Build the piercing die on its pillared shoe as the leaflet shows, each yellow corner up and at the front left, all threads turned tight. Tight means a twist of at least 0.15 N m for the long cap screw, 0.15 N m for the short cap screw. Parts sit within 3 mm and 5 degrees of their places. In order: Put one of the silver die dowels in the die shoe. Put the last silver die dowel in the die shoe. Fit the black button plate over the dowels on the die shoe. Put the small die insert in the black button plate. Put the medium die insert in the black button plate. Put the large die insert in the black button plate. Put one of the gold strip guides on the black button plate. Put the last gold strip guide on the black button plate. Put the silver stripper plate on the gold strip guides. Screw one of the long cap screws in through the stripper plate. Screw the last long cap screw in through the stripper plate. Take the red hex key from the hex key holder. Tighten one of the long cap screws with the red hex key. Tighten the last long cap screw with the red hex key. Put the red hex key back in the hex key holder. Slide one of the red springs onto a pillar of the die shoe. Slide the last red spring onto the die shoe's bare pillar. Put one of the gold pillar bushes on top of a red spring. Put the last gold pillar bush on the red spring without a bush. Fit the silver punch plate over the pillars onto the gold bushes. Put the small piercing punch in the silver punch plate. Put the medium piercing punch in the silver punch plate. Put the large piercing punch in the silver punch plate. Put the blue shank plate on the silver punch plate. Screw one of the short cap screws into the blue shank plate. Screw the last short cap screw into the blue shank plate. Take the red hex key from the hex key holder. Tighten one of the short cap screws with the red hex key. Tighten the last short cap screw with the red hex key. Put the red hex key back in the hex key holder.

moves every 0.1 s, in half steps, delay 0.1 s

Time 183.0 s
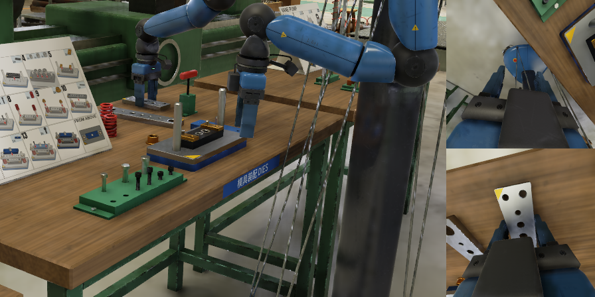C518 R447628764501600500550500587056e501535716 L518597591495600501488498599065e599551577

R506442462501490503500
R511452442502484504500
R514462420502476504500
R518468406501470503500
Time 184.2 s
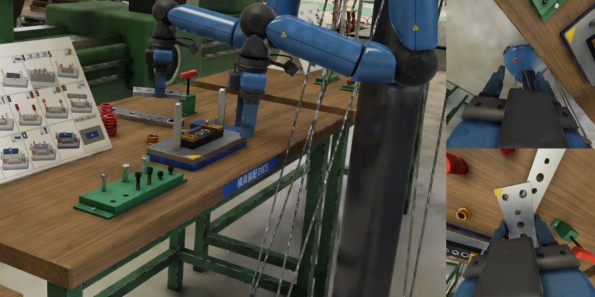C518 R462608712495600501488498599056e541553681 L518597591495600501488498599065e599551577

R544480386499454502500
R545480387499454502500
R548482387499452502500
R551484391499452502500
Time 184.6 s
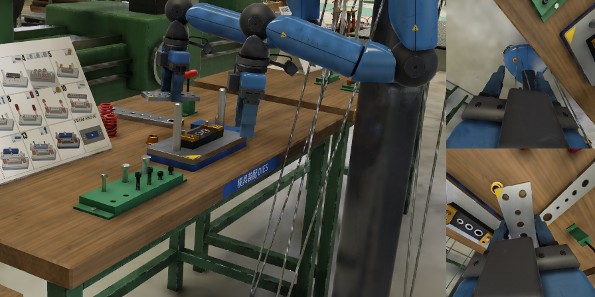C518 R473604684494600500451497587056e556552679 L518597591495600501488498599065e599551577

R555490398498452499500
R559498407500454496500
R554512428501460494500
R547522449502468492500
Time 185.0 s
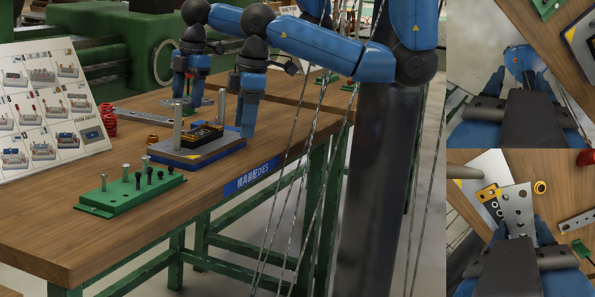C518 R485602661495600499423497564056e564550687 L518597591495600501488498599065e599551577

R533528468501480494500
R517530482502490497500
R507522492
R501508498
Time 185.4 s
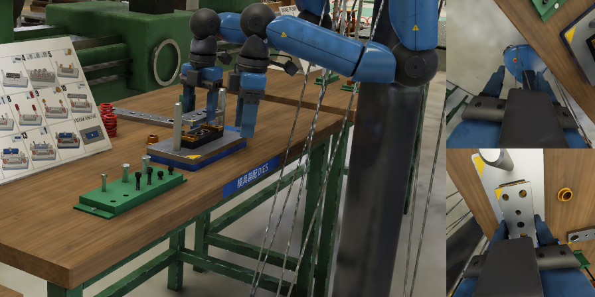C518 R493609654500600500413500550056e563550692 L518597591495600501488498599065e599551577

R500500500
R500500500
hold
hold
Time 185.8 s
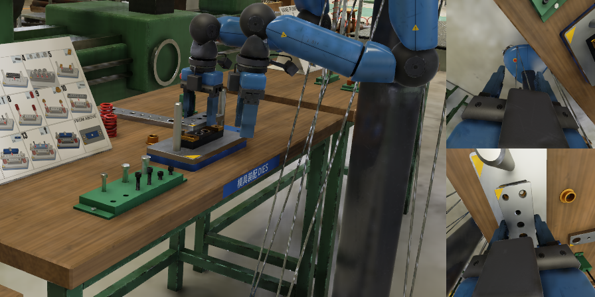C518 R493611654500600500413500550056e563550692 L518597591495600501488498599065e599551577

hold
R503500499
R504504498501500498500
R504508500
R502510501
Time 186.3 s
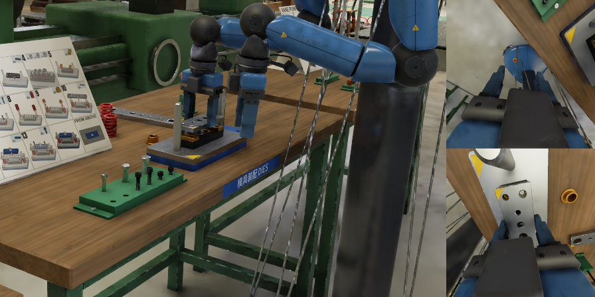C518 R493612653500600501413500550056e563550692 L518597591495600501488498599065e599551577

R500512500
R500510500
hold
R502498501
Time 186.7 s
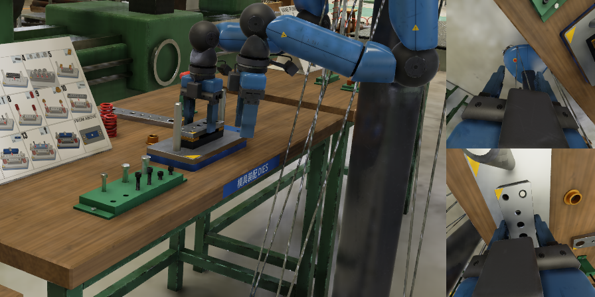C518 R493615653500600500413500550056e563550692 L518597591495600501488498599065e599551577

hold
hold
R501502498500500500510
R501502498500500500509
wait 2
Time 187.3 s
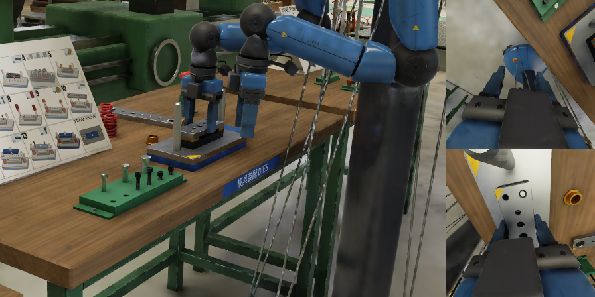C518 R493615653500600500413500550063e563550692 L518597591495600501488498599065e599551577

R500500500
hold
hold
hold
hold
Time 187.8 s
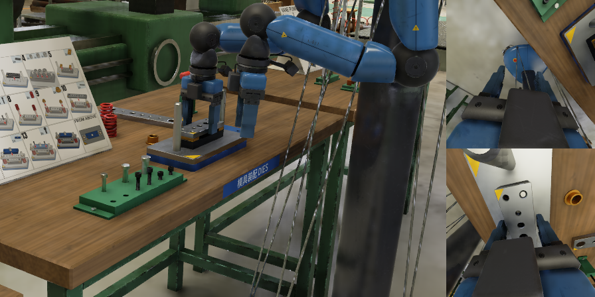C518 R493616653500600500413500550065e563550692 L518597591495600501488498599065e599551577

R500484500 L509496489501498498500
R498464499500500500460 L518494478499494497500
R496438491 L525494466498490496500
R493418477501498503500 L531494460499488495500
